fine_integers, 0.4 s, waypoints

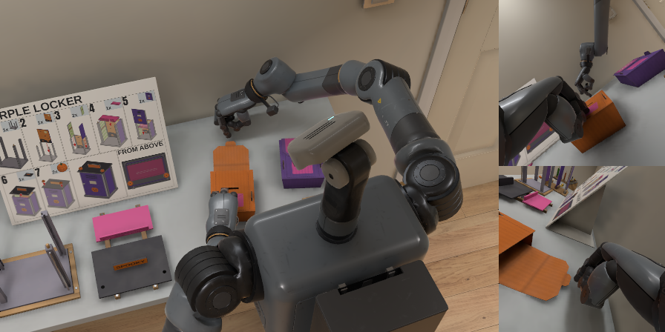R 638 -3 32, -11 14 -98, 38 92 8, 0, tips 23 44 81, 23 47 123, 6 44 75, -13 40 67. L 415 72 55, 60 -22 -77, -72 27 -64, 0, tips 23 -44 81, 24 -52 125, 6 -44 75, -13 -41 67. Camera -444 333 1526, 53 -19 -83, -35 -94 0
63816,-284,3230,-5710,-29462,-1693,0,2327,4443,8057,2346,4682,12340,560,4376,7543,-1310,4018,6652,41524,7204,5451,-15100,21659,-7838,0,2333,-4430,8056,2386,-5163,12530,560,-4384,7477,-1313,-4058,6670

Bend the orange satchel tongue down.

63820,-241,3239,-5750,-29405,-1667,0,2324,4455,8063,2318,4724,12421,560,4375,7533,-1302,4019,6643,41839,7129,4912,-15099,21738,-7725,0,2344,-4463,8060,2275,-3631,11889,560,-4383,7507,-1344,-4056,6661
